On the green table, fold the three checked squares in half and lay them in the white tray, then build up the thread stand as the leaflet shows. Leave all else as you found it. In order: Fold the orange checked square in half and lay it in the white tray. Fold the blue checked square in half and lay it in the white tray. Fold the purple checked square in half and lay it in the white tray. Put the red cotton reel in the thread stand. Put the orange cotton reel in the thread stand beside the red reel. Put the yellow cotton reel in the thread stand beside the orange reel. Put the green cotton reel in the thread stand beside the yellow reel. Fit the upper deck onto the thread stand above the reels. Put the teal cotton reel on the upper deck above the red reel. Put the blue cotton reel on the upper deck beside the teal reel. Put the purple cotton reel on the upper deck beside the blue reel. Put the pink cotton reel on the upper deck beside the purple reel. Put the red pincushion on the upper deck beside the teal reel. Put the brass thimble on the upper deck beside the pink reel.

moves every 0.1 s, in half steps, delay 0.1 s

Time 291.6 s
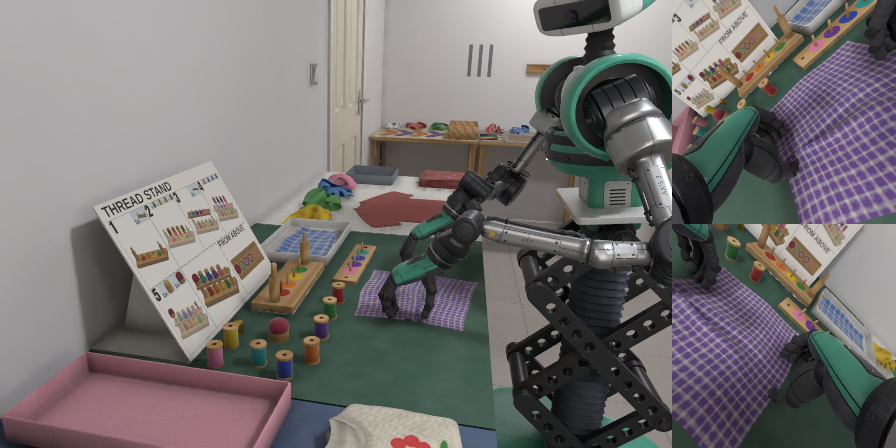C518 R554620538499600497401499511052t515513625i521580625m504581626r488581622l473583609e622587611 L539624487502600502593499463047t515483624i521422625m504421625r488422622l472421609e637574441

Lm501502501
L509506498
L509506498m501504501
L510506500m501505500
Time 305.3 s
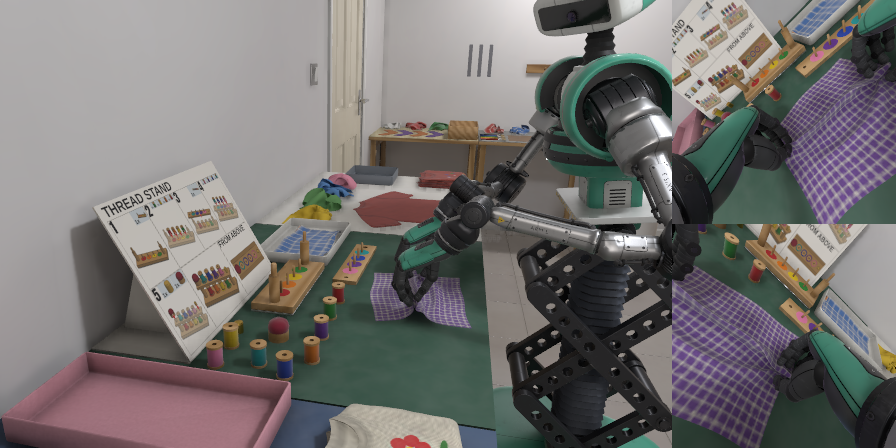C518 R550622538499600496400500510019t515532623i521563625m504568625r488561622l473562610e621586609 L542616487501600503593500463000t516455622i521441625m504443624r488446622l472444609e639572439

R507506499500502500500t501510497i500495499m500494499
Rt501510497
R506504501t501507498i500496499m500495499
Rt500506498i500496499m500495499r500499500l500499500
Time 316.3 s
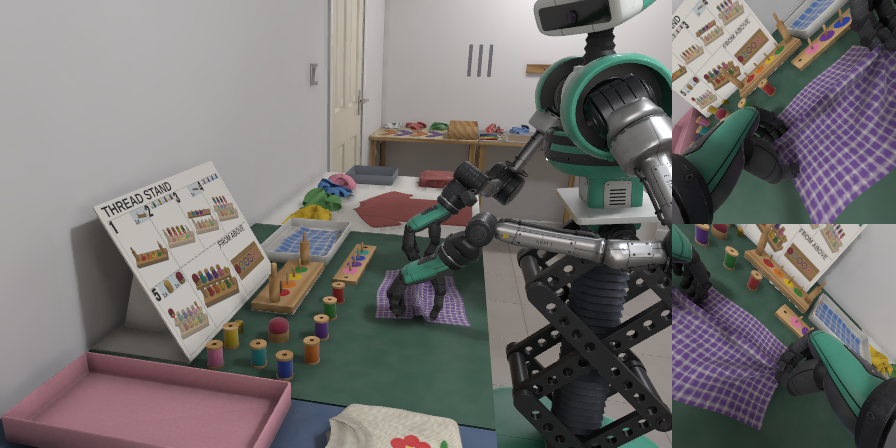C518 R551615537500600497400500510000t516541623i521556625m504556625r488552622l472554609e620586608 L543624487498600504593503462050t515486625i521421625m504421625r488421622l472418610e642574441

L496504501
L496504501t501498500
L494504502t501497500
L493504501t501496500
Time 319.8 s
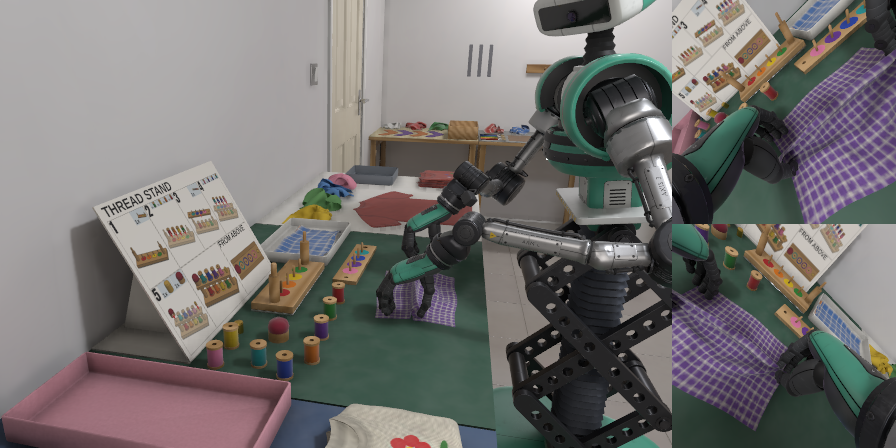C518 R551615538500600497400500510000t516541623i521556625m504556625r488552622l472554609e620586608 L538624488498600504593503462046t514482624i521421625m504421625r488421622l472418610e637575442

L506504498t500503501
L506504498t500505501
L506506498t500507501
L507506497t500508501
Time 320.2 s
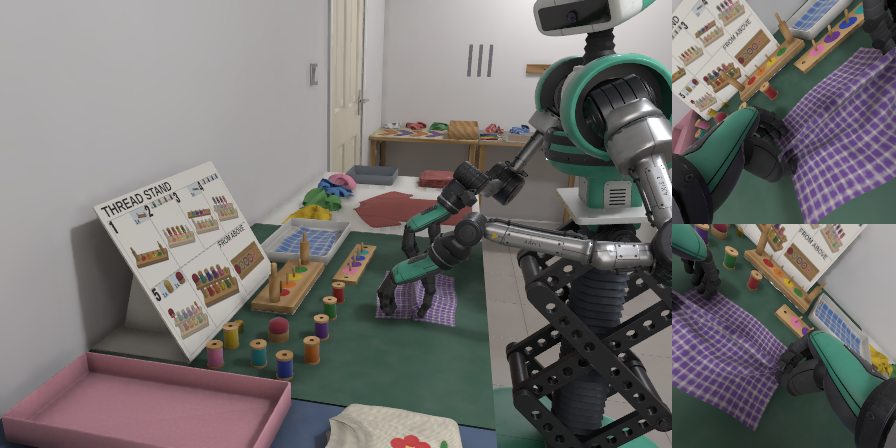C518 R551615538500600497400500510000t516541623i521556625m504556625r488552622l472554609e620586608 L538624488498600504593503462044t514479624i521421625m504421625r488421622l472418610e638575441

L509506498t500510501
L509506498t500511501
L509506498t501512500
L507506497t501513500
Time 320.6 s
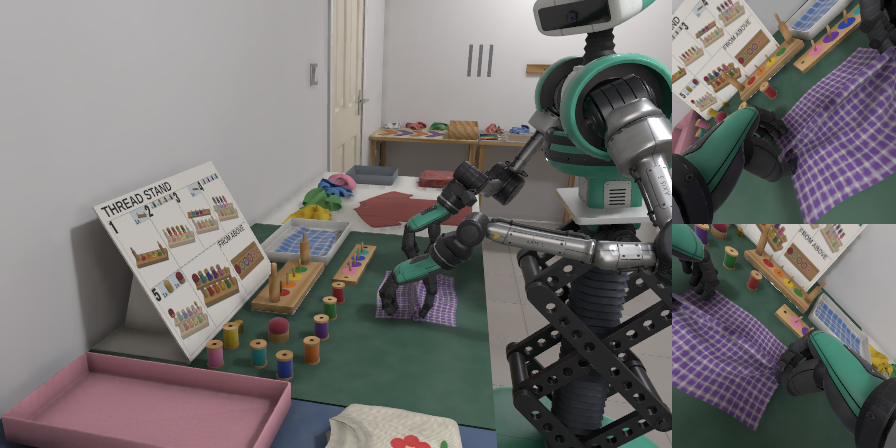C518 R551615538500600497400500510000t516541623i521556625m504556625r488552622l472554609e620586608 L539624488498600504593503462044t514480624i521421625m504421625r488421622l472418610e639575441

L507506497t501513500
L509504498t501511500
L509506498t501510500
hold
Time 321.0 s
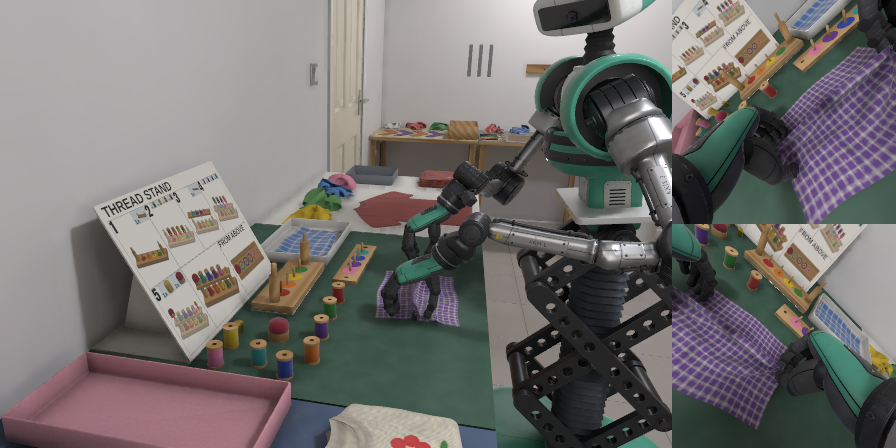C518 R551615538500600497400500510000t516541623i521556625m504556625r488552622l472554609e620586608 L540624488498600504593503462050t515486624i521421625m504421625r488421622l472418610e640574441

hold
hold
Lt501507501
hold
L504502499
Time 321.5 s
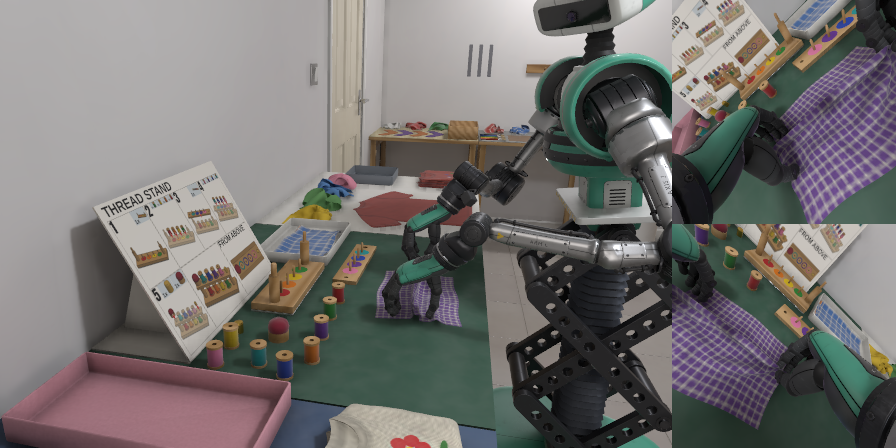C518 R551615538500600497400500510000t516541623i521556625m504556625r488552622l472554609e620586608 L541624488498600504593503462051t515487624i521421625m504421625r488421622l472418610e640574441

L503500497500500497500t501506500
L503496497499500496500
L500492497499500496500
Lt500497500
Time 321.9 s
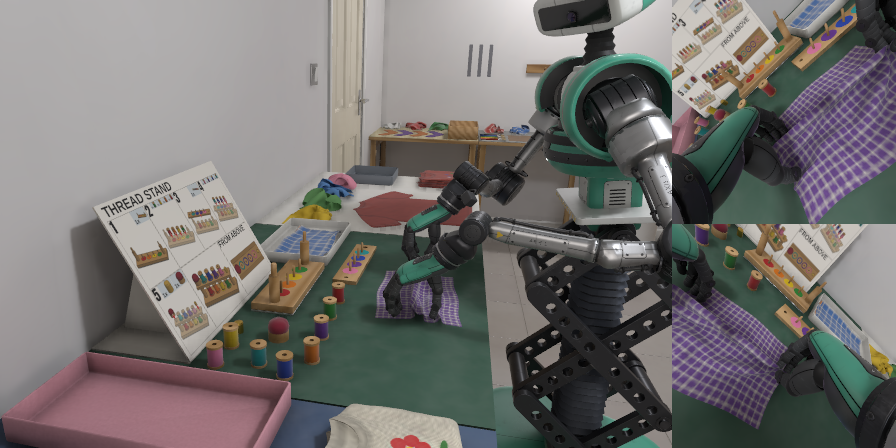C518 R551615537500600497400500510000t516541623i521556625m504556625r488552622l472554609e620586608 L541623487500600503593501462056t516492625i521421625m504421625r488421622l472418610e640574441

Lt499494500
Lt499494500
hold
Lt500498500
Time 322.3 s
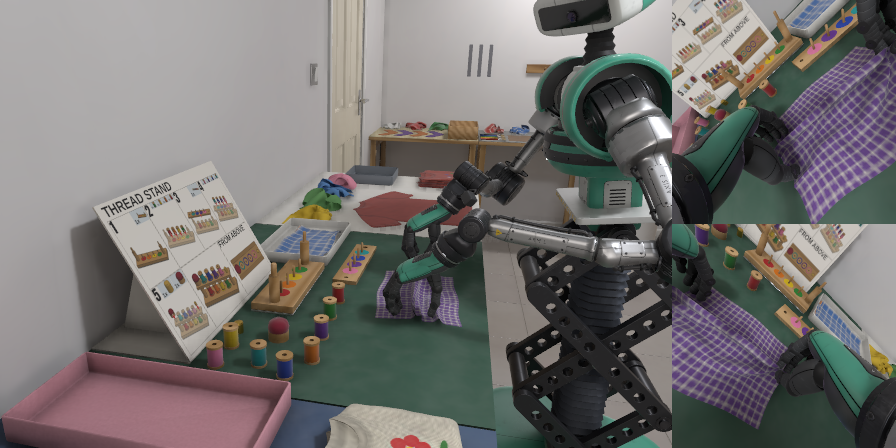C518 R551615537500600497400500510000t516541623i521556625m504556625r488552622l472554609e620586608 L541623487501600503593500462051t515487625i521421625m504421625r488421622l472418610e639574440

Li500501500m500501500r500501500
Lt500499500r500503500l500503500
Lt500494500i500503500m500502500
Lt500497500m500502500l500501500
Lt500494500i500503500l500501500
Lt500500499i500501500m500501500
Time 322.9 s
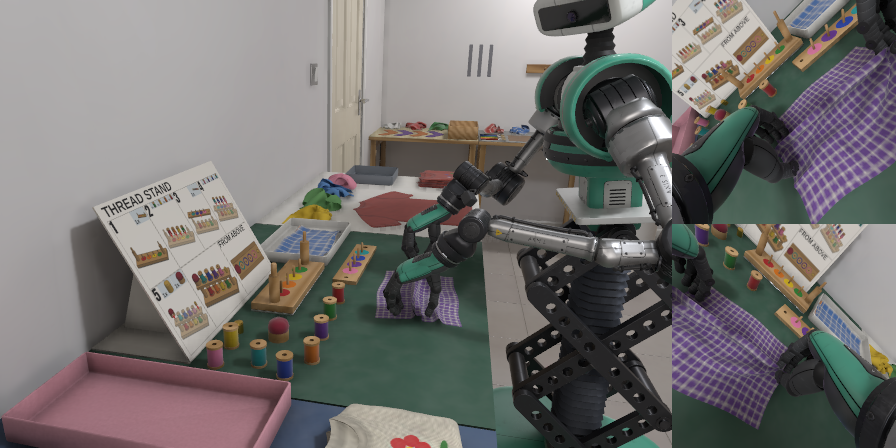C518 R551615537500600497400500510000t516541623i521556625m504556625r488552622l472554609e620586608 L541623487501600503593500462044t515482625i521424625m504423625r488423622l472421610e639574440

Lt500499500i500501500m500501500r500501500l500499500
Lt500499500r500503500l500503500
Lt500493499i500503499m500502499
Lt500498500i500502500m500503500l500501500
Lt500496500i500503500m500502500r500504500l500504500
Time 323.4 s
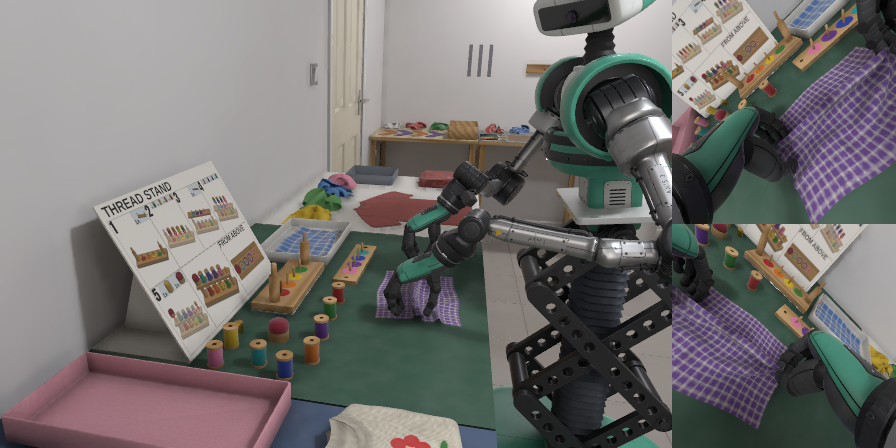C518 R551615537500600497400500510000t516541623i521556625m504556625r488552622l472554609e620586608 L541623487501600503593500462037t515478624i521426625m504425625r488426622l472424610e639574440

Lt500502501i500499501m500500501r500501500l500500499
Lt500499500i500503500m500504500r500503500l500503500
Lt500495499m500502500l500502500
Lt500499500i500501500m500501500r500501500l500501500
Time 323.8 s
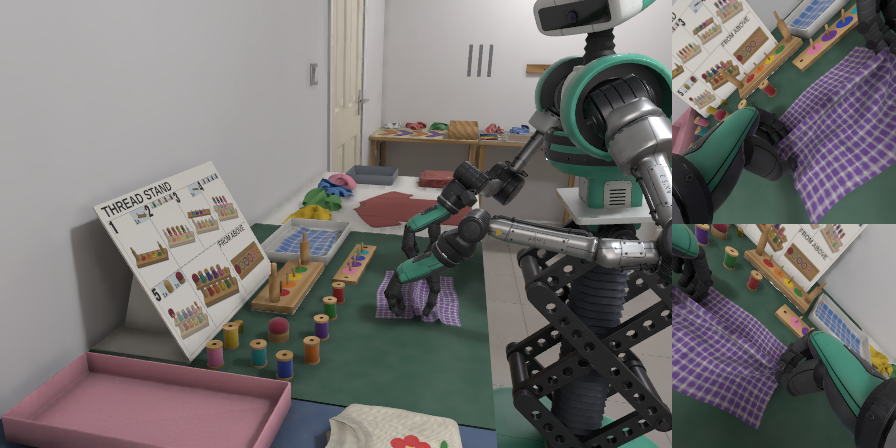C518 R551615537500600497400500510000t516541623i521556625m504556625r488552622l472554609e620586608 L541623487501600503593500462034t515477624i521428625m504428625r488429622l472426609e639574440

Lt500499500i500501500m500501500l500501500
Lt500494499i500504499m500503499r500505500l500506500
Lt500498500i500503500m500504500r500503500l500504500
Lt500498500i500501500m500501500r500505500l501505500
Lt500503501i500499501r499500500l501500500
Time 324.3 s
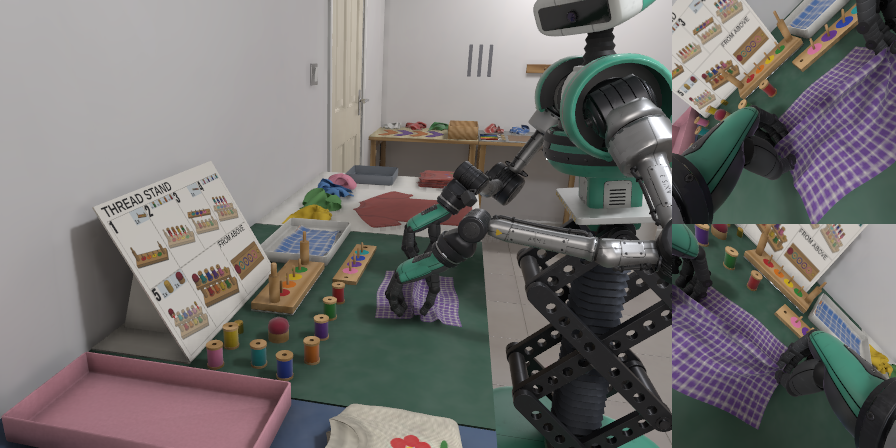C518 R551615537500600497400500510000t516541623i521556625m504556625r488552622l472554609e620586608 L541623487501600503593500462025t515472624i521432625m504431625r488433622l472431609e639574440

Lt500499500i500501500m500501500r500502500l500502500
Lt500494499i500503500m500502500r500503500l500503500
Lt500497500i500504500m500503500r500502500l500502500
Lt500499500i500501500m500501500r500503500l500502500
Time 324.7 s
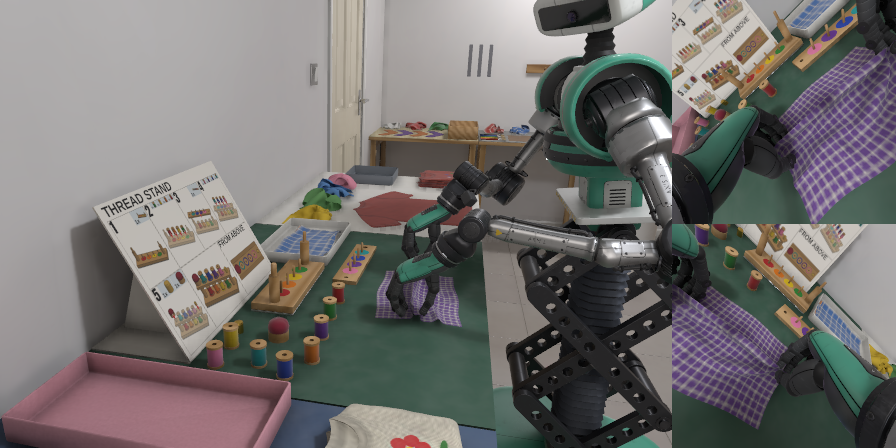C518 R551615537500600497400500510000t516541623i521556625m504556625r488552622l472554609e620586608 L541623487501600503593500462022t515470624i521433625m504432625r488436622l472434609e639574440

Lt501494499i500504499m500502500r500503500l500502500
Lt500500501i500502500m500503500r500499500l500499500
Lt500497499i500503499m500501499r500502500l500502500
Lt499504501i500499501m500502500r500500499l500501500
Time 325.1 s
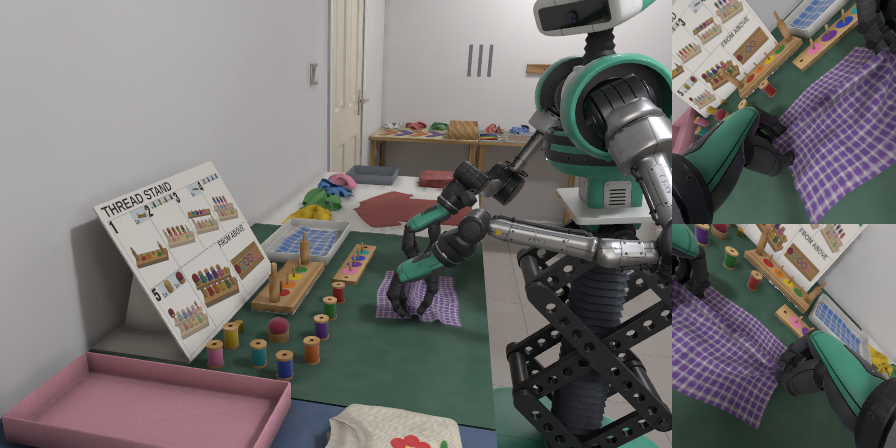C518 R551615537500600497400500510000t516541623i521556625m504556625r488552622l472554609e620586608 L541623487501600503593500462017t515468624i521437625m504435625r488437622l472435609e639574440

Lt500501500i500500501r500502500
Lt500499501i500502501m500504501l500501500
Lt500497499i500503499m500501500r500503500l500503500
Lt499500500i500503499m500501500r500501500l500502500
Lt500497499i500503499m500501499r500502500l500502500
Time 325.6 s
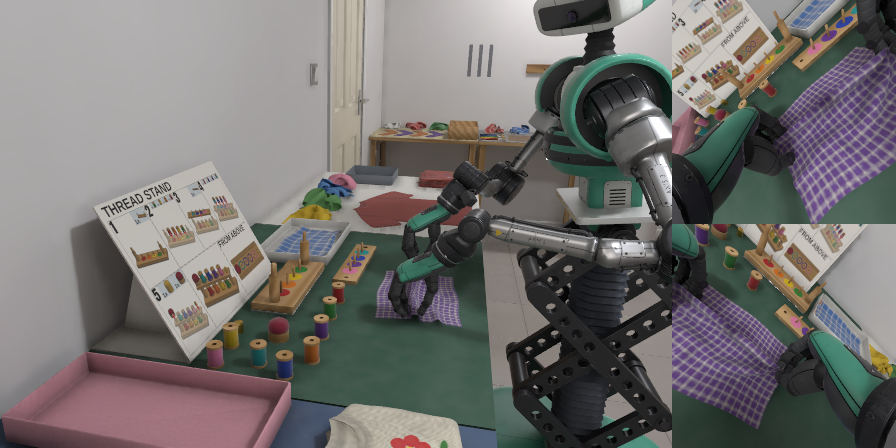C518 R551615537500600497400500510000t516541623i521556625m504556625r488552622l472554609e620586608 L541623487501600503593500462014t515467624i521439626m504438626r488439622l472437609e639574440

Lt501492498i500505499m500503499r500504500l500504500
Lt502486496i499508498m500504499
Lt501487496m500504499
hold
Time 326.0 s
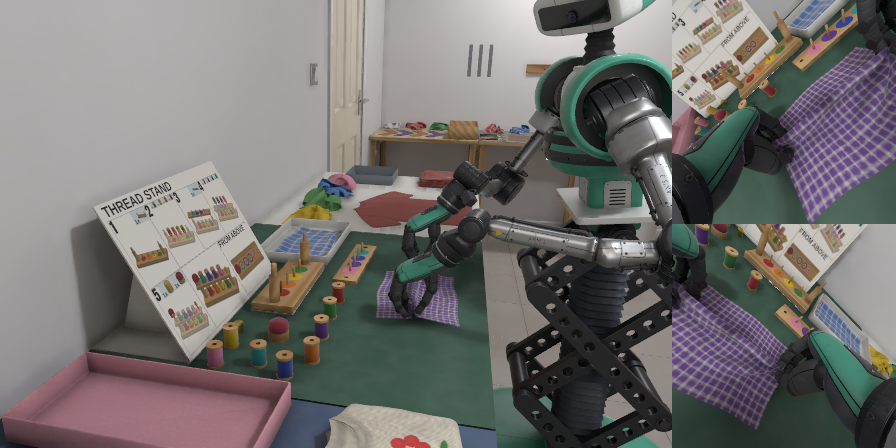C518 R551615537500600497400500510000t516541623i521556625m504556625r488552622l472554609e620586608 L541623487501600503593500462004t516460622i521444624m504440624r488443622l472442609e639574440

Lt501492497i500506498m500502499r500502500l500501500
Lt501492497m500502499
Ll500502500
Lm500502500
Lt501491497
Li500507498
Lm500502499r500501500
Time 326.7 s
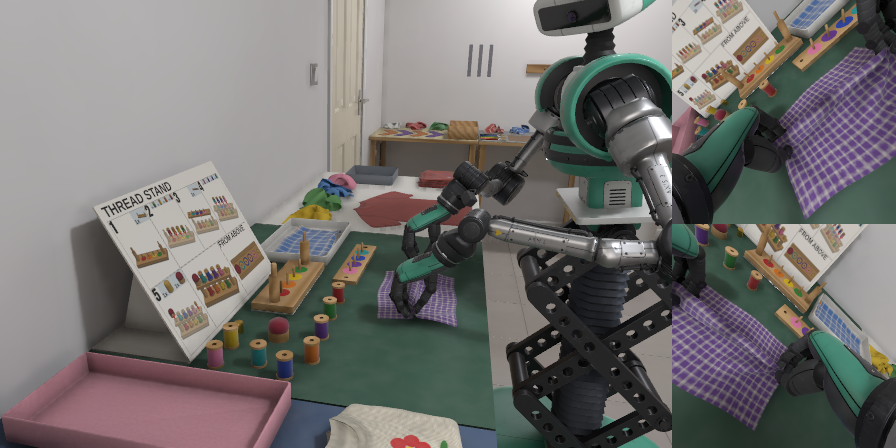C518 R551615537500600497400500510000t516541623i521556625m504556625r488552622l472554609e620586608 L541623487501600503593500462000t516457622i521444625m504443624r488446622l472444609e639574440

Lm500503499l500501500
Lt501491496i499508497
Lr500501500
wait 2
R500494500 L498492501
R499488498 L497484500
R496482498500500503500 L496474498
R496478498 L496470498501500502500
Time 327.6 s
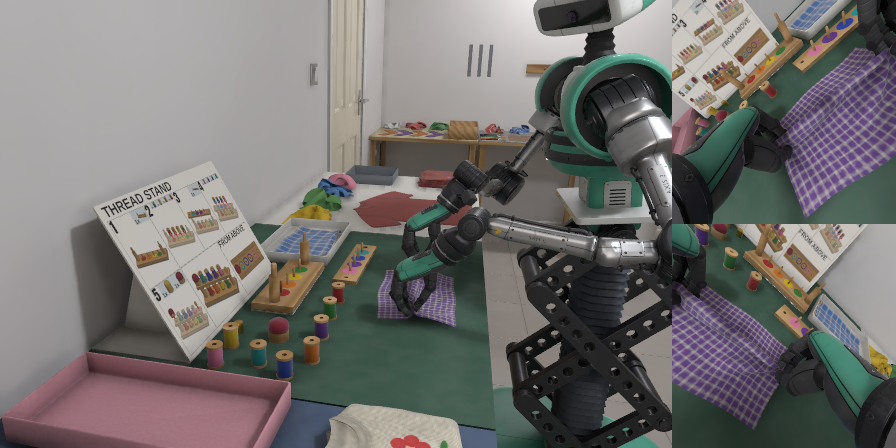C518 R551614537500600497400500510000t516541623i521556625m504556625r488552622l472554609e620585608 L541621487501600504593501462000t516457622i521444625m504444624r488447622l472445609e639573440

R494472499 L494464502
R493466501500498503500 L493458503501500502500
R490460503 L491452505
R488456507501498504500 L488446507500500503500
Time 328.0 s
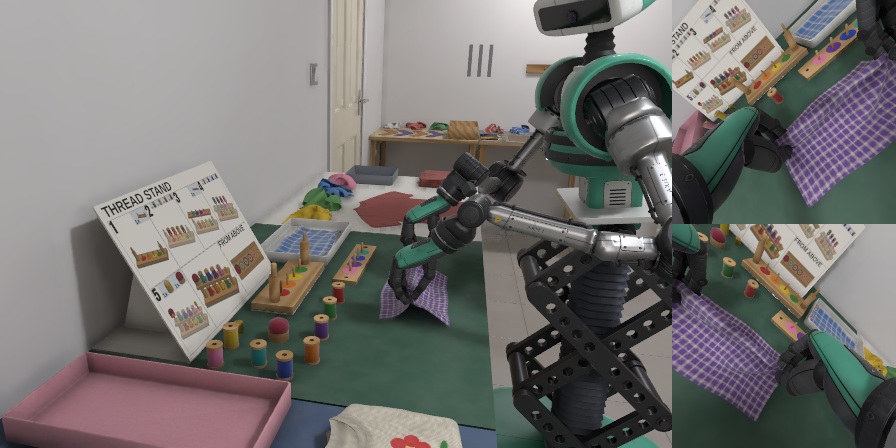C518 R550608537498600497400498510000t516541623i521556625m504556625r488552622l472554609e618585607 L540614487500600504593502462000t516457622i521444625m504444624r488447622l472445609e637572439

R486450511501500504500 L484442513501500504500
R483444517501500507500 L483438517502500506500
R479442522501500507500 L478438523502500506500
R477440529501500507500e477480516 L474440529502500506500
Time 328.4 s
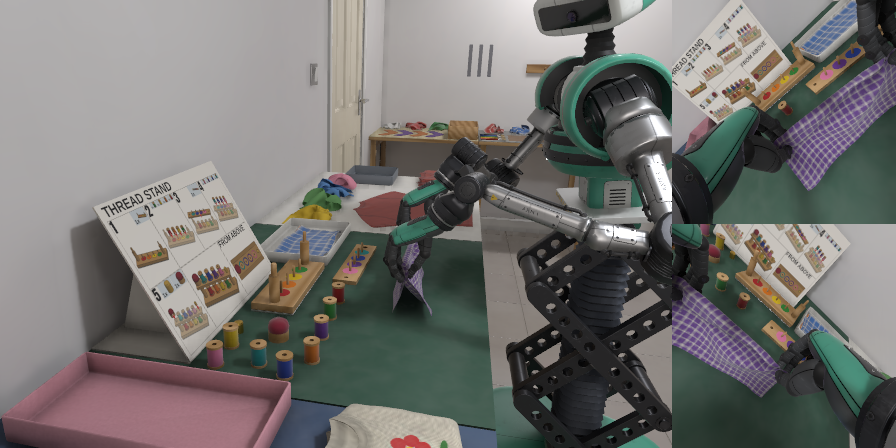C518 R547599539495600497401495509000t516541623i521556625m504556625r488552622l472554609e615582608 L536603490497600505593505463000t516457622i521444625m504444624r488447622l472445609e633571438

R474446534501500507500 L472446536502500506500
R472452538 L472452538503498507500
R474462541499500506500 L474462541503498507500
R477466547501502507500 L478468546503500507500
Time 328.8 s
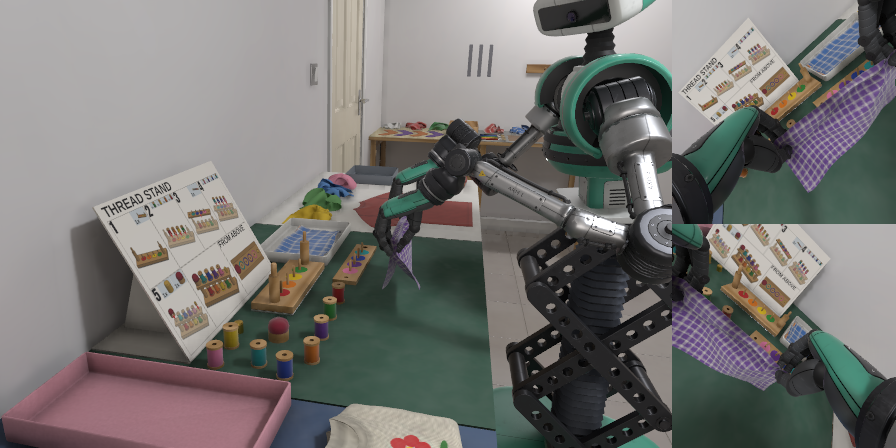C518 R542588546490599497401490509000t516541623i521556625m504556625r488552622l472554609e611579611 L531592496493600506592509463000t516457622i521444625m504444624r488447622l472445609e623571438

R482474554502502509500 L480474552503500507500
R483476558501500507500 L483474558503500507500
R485478564501500507500 L485478564503500507500
R486480568501500507500 L486480568503500507500
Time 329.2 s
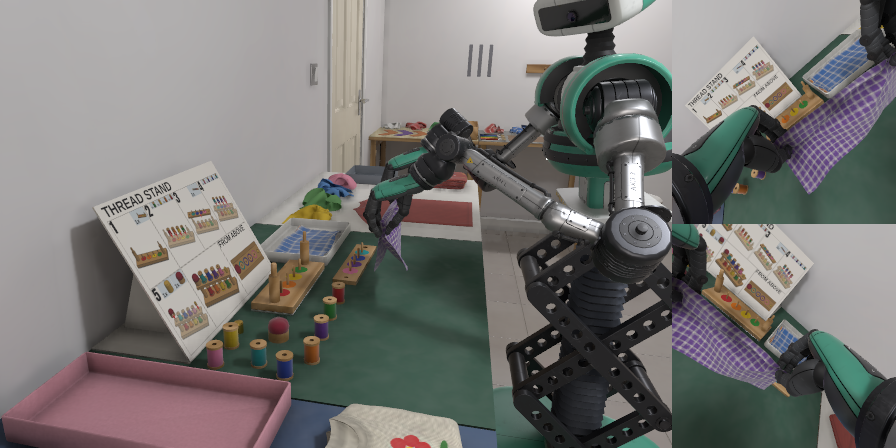C518 R538582556485599498402485509000t516541623i521556625m504556625r488552622l472554609e612578618 L526586507488599509592514464000t516457622i521444625m504444624r488447622l472445609e614572441

R486484571501500507500 L484482569503500507500
R484486572501500507500 L484484569505500506500
R483490571501500507500e520490550 L484488569503500507500
R482492566501500507500 L483492568503500507500
